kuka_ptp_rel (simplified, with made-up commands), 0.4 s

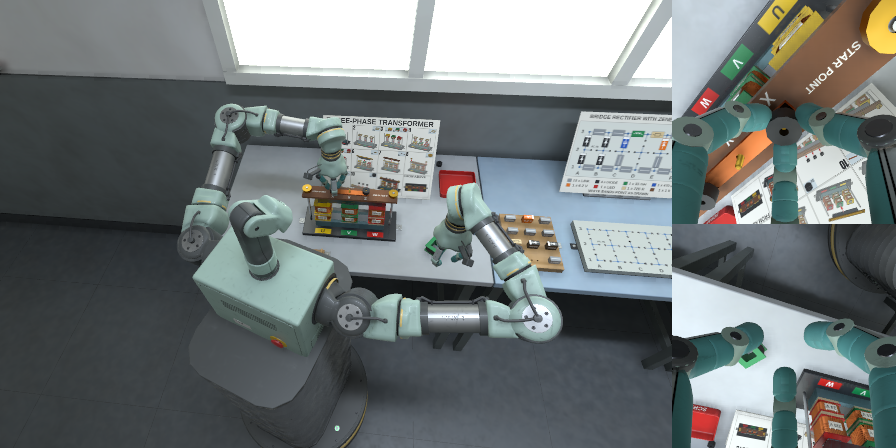R joints 128 74 -104 127 -114 128 91, 333 -360 249, 1 0 -100, -13 99 0, 33, tips 0 -25 146, 21 12 147, -21 13 146. L joints 109 20 -98 99 -105 103 136, 471 51 202, 0 0 -100, -3 100 0, 19, tips 0 18 146, 15 -10 146, -16 -8 146. Torso joints 316. Base. Camera -287 -358 1175, 52 28 -81, 43 -90 -3

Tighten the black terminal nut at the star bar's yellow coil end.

R: PTP_REL {A1 0.02, A2 0.00, A3 0.03, A4 0.06, A5 0.02, A6 0.02, A7 0.05}
R: GRIP(33.1)
L: PTP_REL {A1 2.03, A2 -0.05, A3 -2.80, A4 0.39, A5 3.16, A6 -3.22, A7 -50.24}
L: GRIP(3.6)
L: SET_thumb({thumb_x 0.0, thumb_y -3.5, thumb_z -1.4})
L: SET_index({index_x -2.9, index_y 2.9, index_z -3.1})
L: SET_middle({middle_x 3.8, middle_y 1.7, middle_z -2.7})
